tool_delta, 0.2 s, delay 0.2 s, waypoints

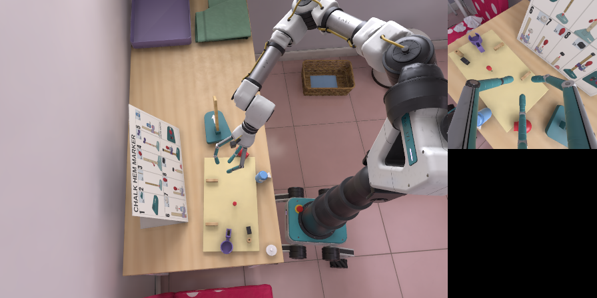R -12 1163 405, -41 84 -35, -38 19 90, 47, tips 0 -30 199, 26 15 200, -25 15 200. Camera 2063, -2 93 37, 100 2 0

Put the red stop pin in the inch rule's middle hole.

R503449533488475528499t500500500i501501499m500500500
